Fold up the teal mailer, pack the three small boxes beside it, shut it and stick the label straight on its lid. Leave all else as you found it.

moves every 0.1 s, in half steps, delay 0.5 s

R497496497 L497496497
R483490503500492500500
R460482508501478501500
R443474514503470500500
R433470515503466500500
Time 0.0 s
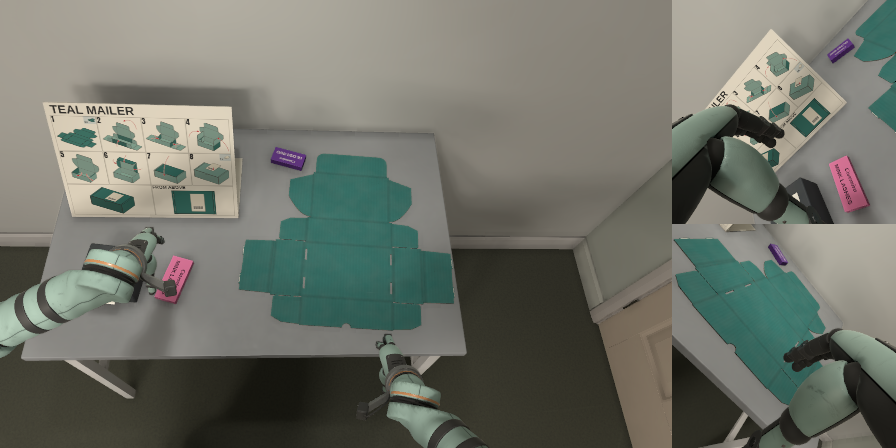C561 R545753308500600500495500600081t513490603i518589604m503590605e572664232 L435721346500600500505500400080t513510603i518411604m503411605e371703295

R429470516503462503500
R429470516503462503500
R431470518503464503500
R431470518503462503500
R431472518501462501500
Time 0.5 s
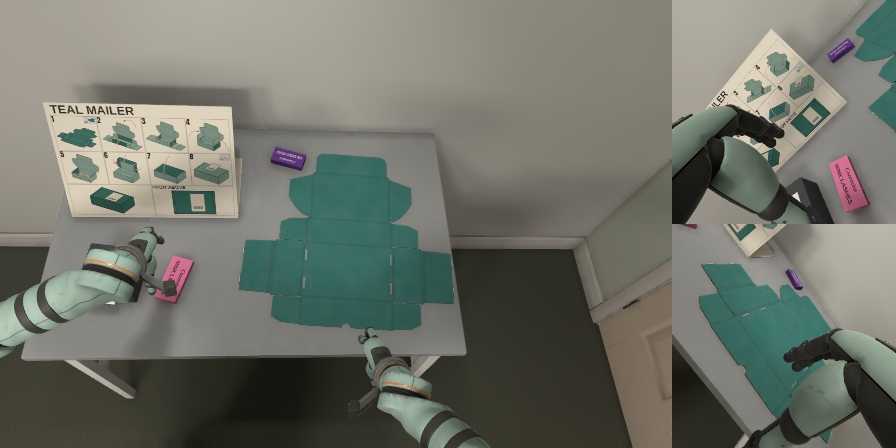C561 R535749311500600501478499597081t513490603i518589604m503590605e572664234 L435721346499600500505500400080t513510603i518411604m503411605e371703295

R431472518501462501500
R431470518503462503500
R429470516503464503500
R429470516503464503500
R431470518503464503500
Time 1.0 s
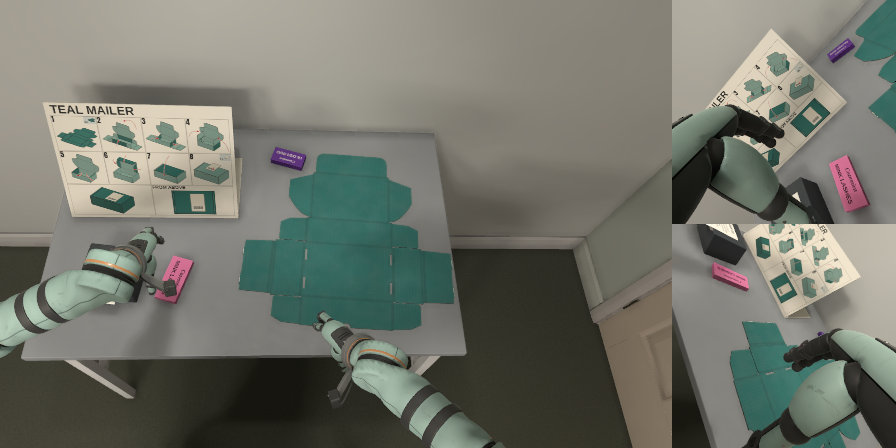C561 R516742316497600503444496583081t513490603i518589604m503590605e572671241 L435721346499600500505500400080t513510603i518411604m503411605e371703295

R432472516503464503500
R433472518503464503500
R439474515501468501500
R448476512501472501500
R466484508501482501500
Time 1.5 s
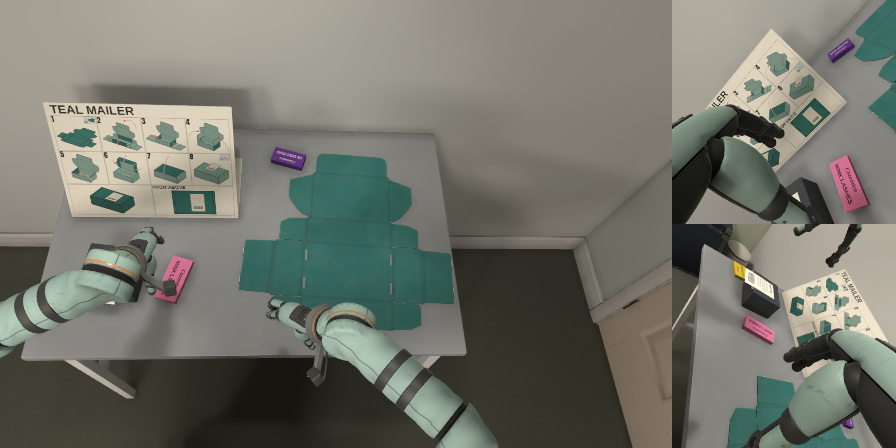C561 R497734322494600503419494558081t513490603i518589604m503590605e568683253 L435721346499600500505500400080t513510603i518411604m503411605e371703295

R484492501
hold
hold
hold
hold
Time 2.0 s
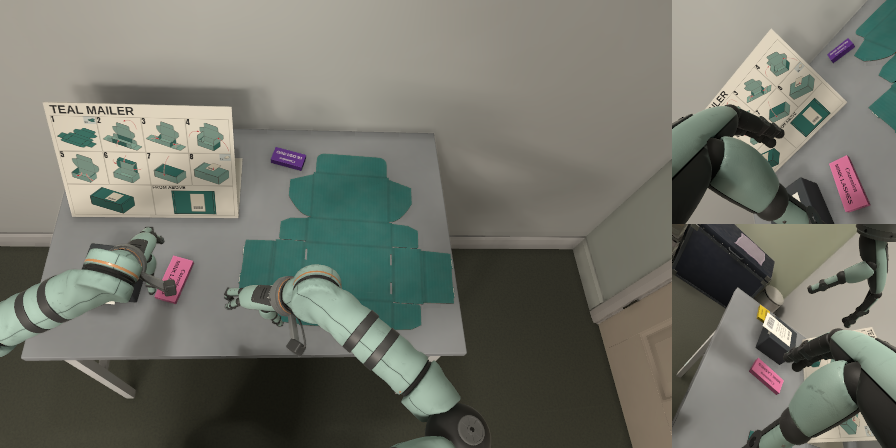C561 R481728327492600502405492530081t513490603i518589604m503590605e560690270 L435721346499600500505500400080t513510603i518411604m503411605e371703295

R499496499
R497494497
hold
hold
hold
B501497500
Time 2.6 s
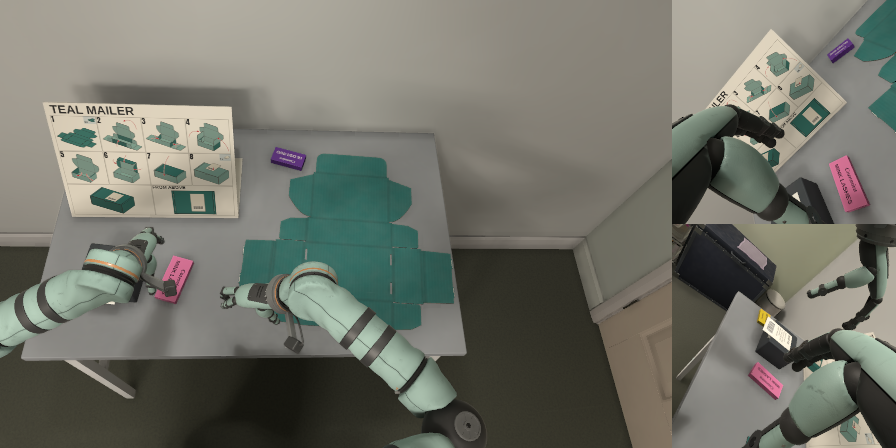C561 R480728327491600502405491529081t513490603i518589604m503590605e559691271 L435721346499600500505500400080t513510603i518411604m503411605e371703295

B503490499
L501498499 B507481497
B510472496
B513464495
B516456494
B518449493
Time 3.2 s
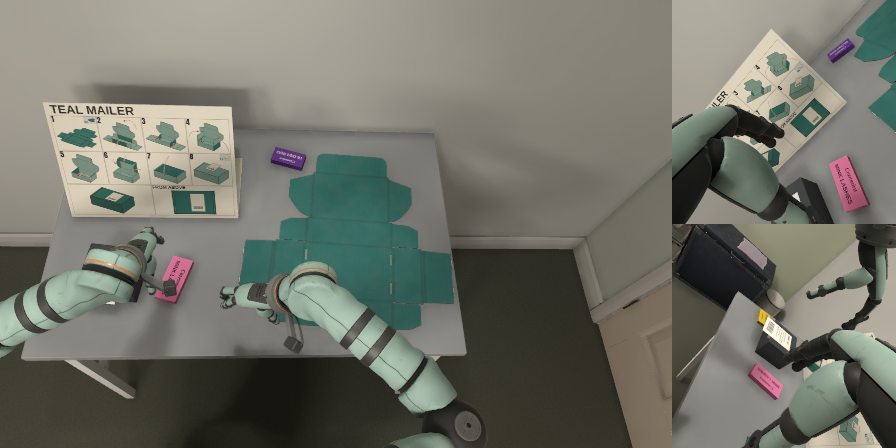C561 R480727327492600502405491530081t513490603i518589604m503590605e559691271 L435721346500600500505500400080t513510603i518411604m503411605e372703295

B520444493
B521441492
B521439491
B522438491
B522438492
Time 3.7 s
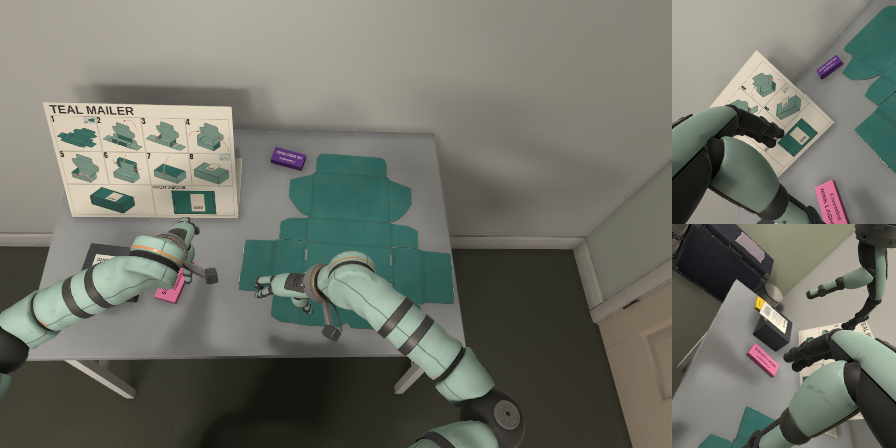C561 R498727333492600503405491531081t513490603i518589604m503590605e577691276 L454721353500600500503500400080t513510603i518411604m503411605e390703303

B521440492
B520444492
B518449493
B516455494
B513463495
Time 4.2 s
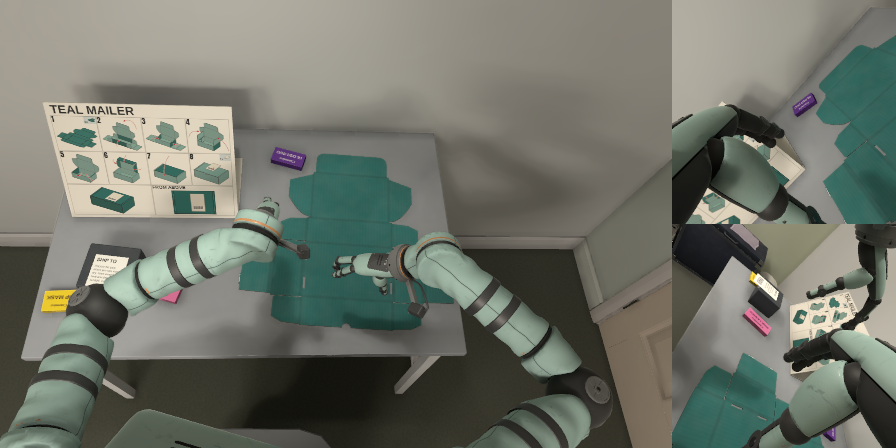C561 R535727344492600503406491534081t513490603i518589604m503590605e611691285 L491721366499600500500500400080t513510603i518411604m503411605e425703318

B510471496
B508479497
B504489499
hold
hold
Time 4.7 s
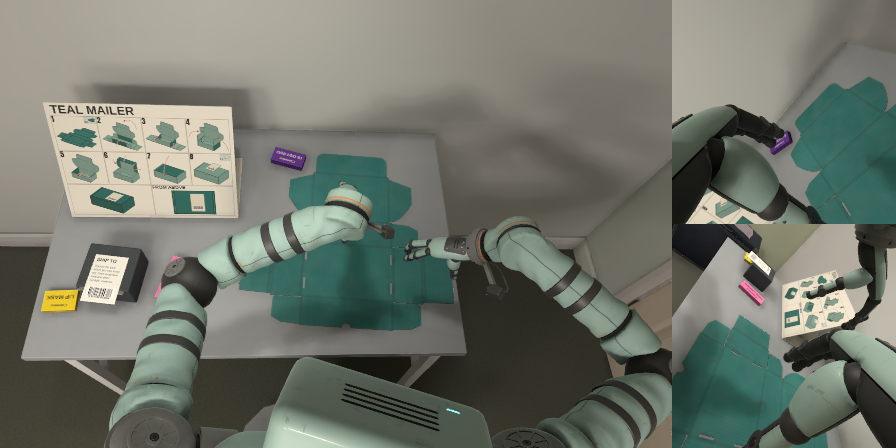C561 R569728354491600503407491537081t513490603i518589604m503590605e642690292 L526721376499600500497500400080t513510603i518411604m503411605e457703330

hold
hold
hold
hold
R499504499 L499504499
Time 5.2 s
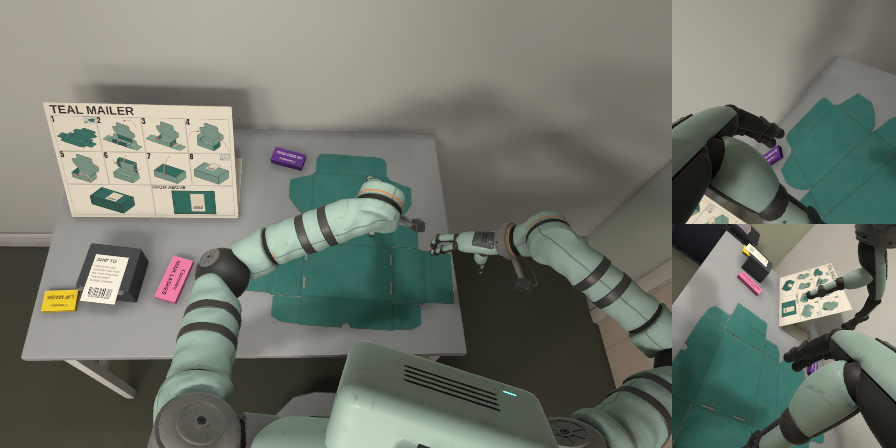C561 R580728356491600503408491538081t513490603i518589604m503590605e653690294 L537721379499600500497500400080t513510603i518411604m503411605e468703333

R494512497e499514504 L494514497e501520501
R494524497e503526506 L494526497e501538504
R496536499e503538506 L496536499e504548507
R499544499e503542506 L499544501e503550506
R499546499e503542506 L500546500e501552504
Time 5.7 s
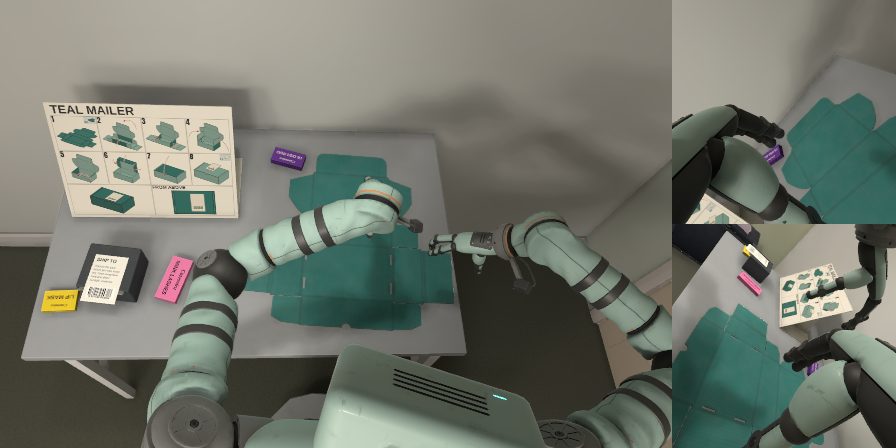C561 R579728356492600503408491538081t513490603i518589604m503590605e653691294 L536721379499600500497500400080t513510603i518411604m503411605e468703333

R499544499e503540506 L499544496500500500500e501550507
R499538499500500500500e504538507 L497538497e500546508
R497536497e504538507 L497536497e501546510
R497536497e504540507 L497536497e501548510
R497538497e503540509 L497538497e503548511
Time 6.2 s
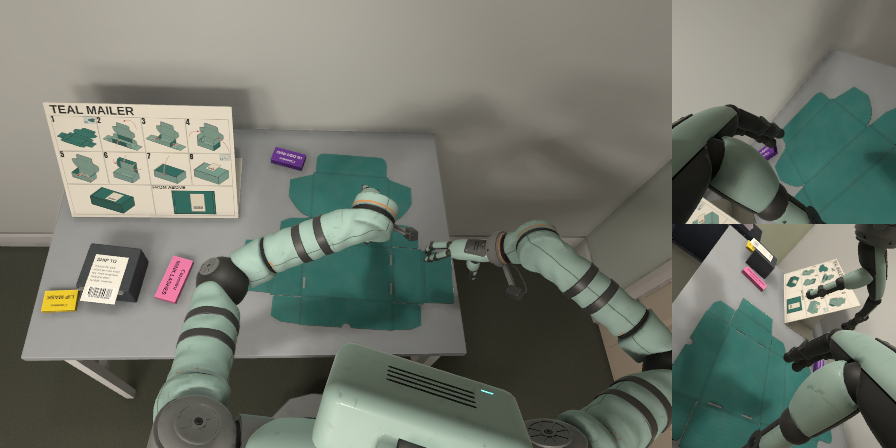C561 R579737356492600503408491538081t513490603i518589604m503590605e653698294 L536731379500600500497500400080t513510603i518411604m503411605e468713334

R499538499e503540509 L499538499e501546513
R499536499e503540509 L499536499e501546513
R499534499e503538509 L497536497e501544513
R497534497e504536510 L497534497e500542514
R497536497e504536510 L497534497e500540517
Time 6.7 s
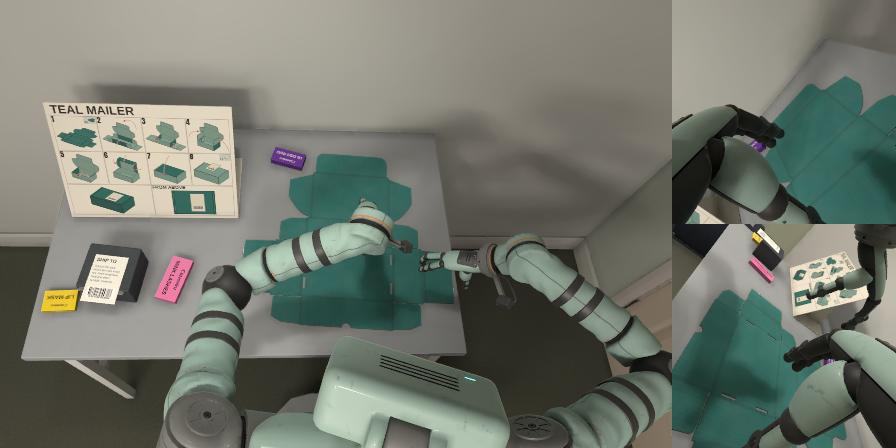C561 R579749356492600503408491538081t513490603i518589604m503590605e655709296 L536743379500600500497500400080t513510603i518411604m503411605e468727336

R499534499e504536510 L499534496e498540518
R500534497e506536509 L499534499e497536520
R499534496e506536509 L497534497e493528524
R497526497e504532510 L499526496e491516531
R497514497e504522510 L499514496e490500532
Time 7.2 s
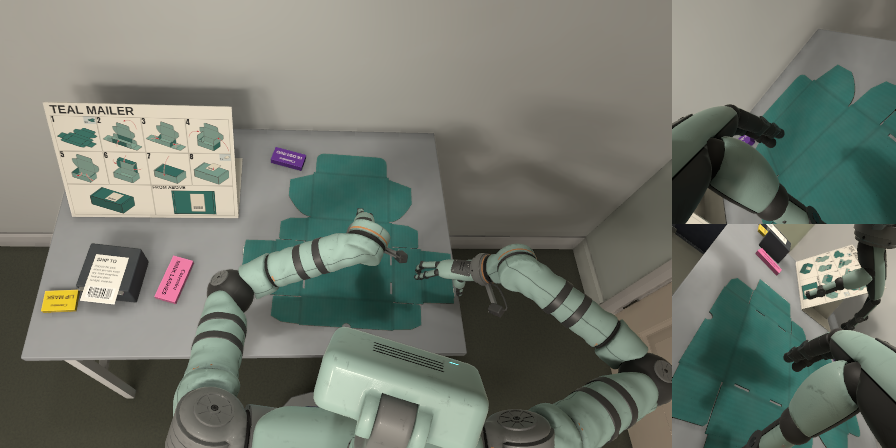C561 R579761356492600503408491538081t513490603i518589604m503590605e656720297 L536755379500600500497500400080t513510603i518411604m503411605e468740340

L499500496e488482523
R499496496 Le493482510
L497494494
hold
hold
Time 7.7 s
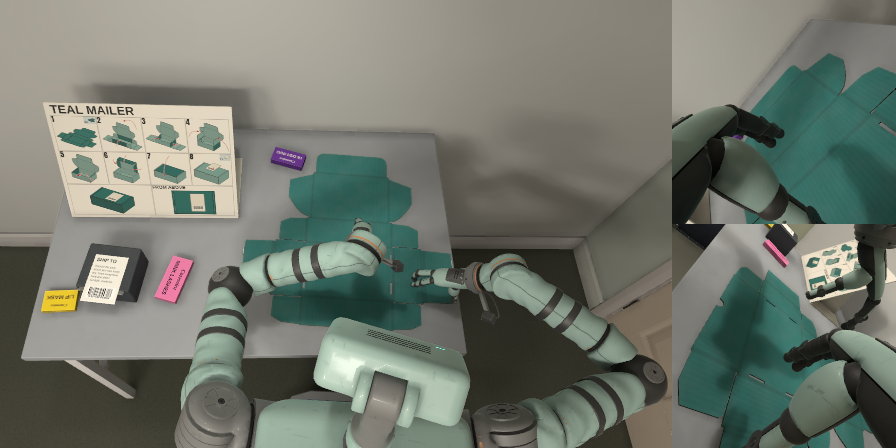C561 R579771356492600503408491538081t513490603i518589604m503590605e658729299 L536765379500600500497500400080t513510603i518411604m503411605e466749346

hold
Rm500497500
Ri498500500m500480498
Ri496500500m500457483
Ri495500500m501453463
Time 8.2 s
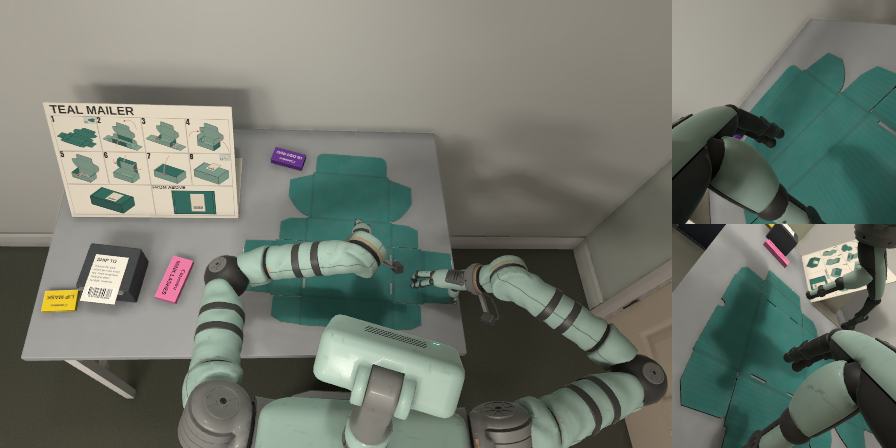C561 R579771356492600503408491538081t513490603i518589604m503590605e659729299 L536765379500600500497500400080t513510603i518411604m503411605e464745350

Rm502469463
Rm502488476
hold
Rm500499495
R496498499t500501501i500498501 Lt500499501i500501501m500502500
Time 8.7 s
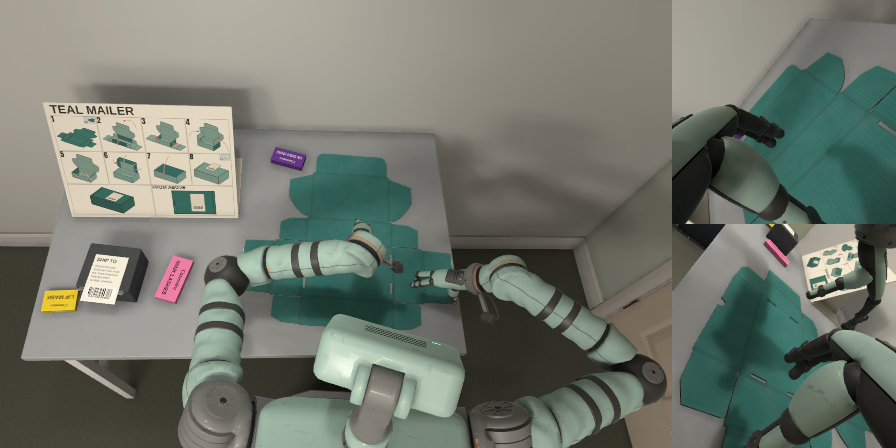C561 R579771356492600503408491538076t513490603i516589604m503568602e659729299 L536765379500600500497500400080t513510603i518411604m503411605e464745350

R482504496501510499500t500507501i500493500 L493504501500512500500t500495501i500505501m500505500
R459512492503522500500t500510499i500488493m500500499 L486510506500526500500t500496501i500505501
R445514501503530503500t500512494i500488489 L482514507500534500500t500494501i500504500m500505500
R439516512503534503500i500490487 L482516507501536499500i500500499m500505500
R436518521503536503500i500497494 L482514507501534499500i500498499
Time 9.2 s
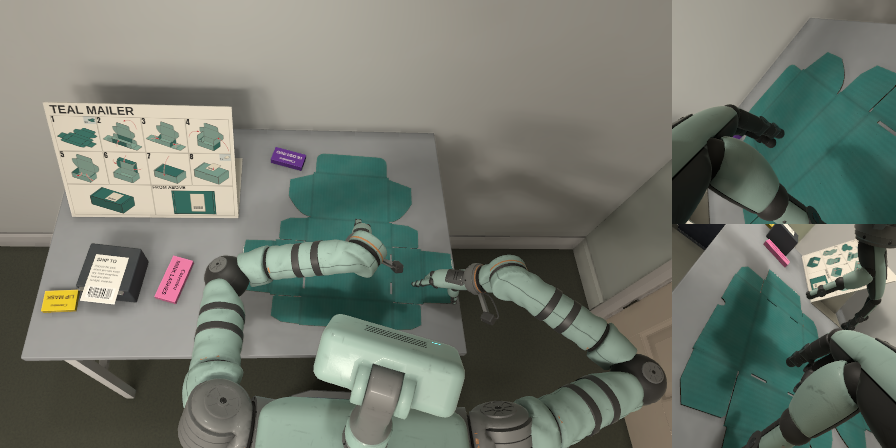C561 R579771356492600503408491538060t513490603i513587604m505537565e659729299 L536765379500600500497500400080t513510603i518411604m503411605e464746350

R430516523504538504500t497499492i500497496 L482514507500534500500i500497498
R426516511504538504500 L483514508500536500500i500497498
R427518491504536501500t499500488i500498499 L483512508501534499500i500495498
R431518472504536501500t499501493 L483512505501534499500t500495501i500495499m500502500
R438516457503536503500t500503495e422576526 L483514505500534500500t499500500i500493498m500499500
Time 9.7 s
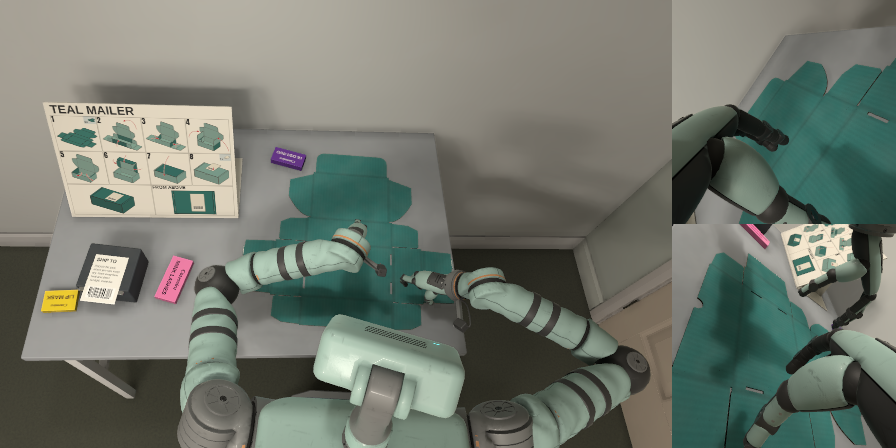C561 R568775357492599506418490556035t516506603i513571595m505537562e655736306 L533768381500600500473500404072t513504605i517421607m503417605e458752346

R447514454503534503500t500502499i500499500 L483514505500534500500i500498499m500499500
R458514460504530501500t500504501i501495499m500500499 L483514508501536499500t500502499i500500499m500499500
R475508474504520501500t500502499i500500499m501500500 L484514507501536499500i500500499
Ri500501500m501500500 L484514507500534500500i501498499
Rm500500501 L484514507500534500500i501497498
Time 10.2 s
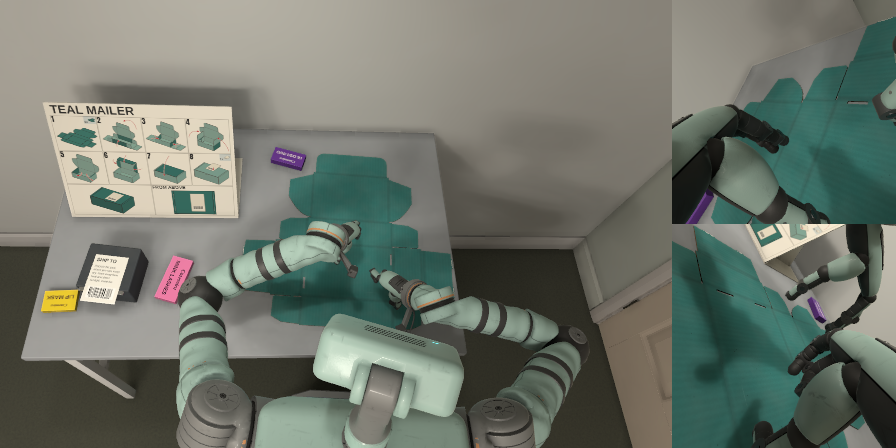C561 R549781358492599512442486581032t513508593i513568592m505537562e638754321 L529773383500600500443500418069t513502605i517420607m504420605e449757342

Rm499500500 L486514508500534500500t500498500i500494498m500501500
L484512507500534500500t500490501i500498499m500504500
L484512507500536500500t500501500i500495498m500501500
L484514507500536500500t500503500i500497498m500499500
L484514507500534500500i500496498
